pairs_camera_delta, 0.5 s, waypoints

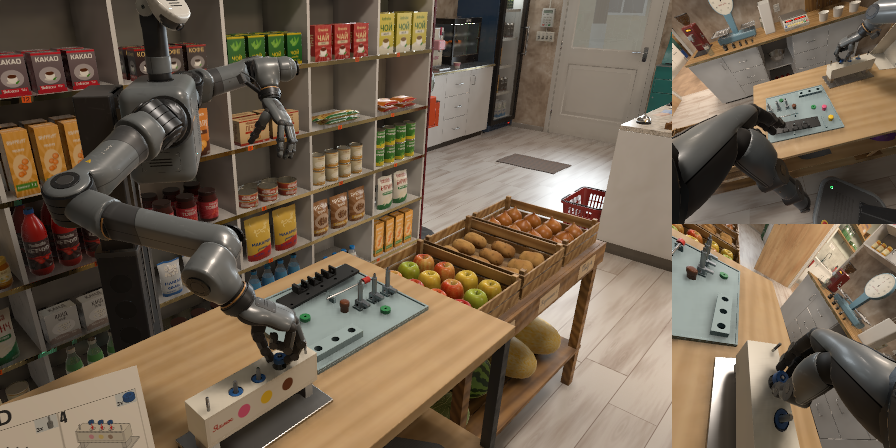R -108 243 1001, 3 92 38, 99 -9 13, 16, tips 17 31 123, 25 64 125, 6 63 125, -13 42 57. L -193 -217 1503, -34 92 20, -80 -40 44, 96, tips 17 13 122, 29 -106 123, 6 -107 125, -18 -107 121. Base. Camera 1616, 0 -92 -40

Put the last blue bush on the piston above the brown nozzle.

R: position x=-1 y=+7 z=+2 grip=-15 thumb thumb_x=+1 thumb_y=+12 thumb_z=-3 index index_x=+0 index_y=-6 index_z=-2 middle middle_x=+0 middle_y=-8 middle_z=-3 ring ring_x=+0 ring_y=+1 ring_z=-1 | L: position x=+0 y=+0 z=+0 | base forward=+0 left=+0 turn_left=+0.0
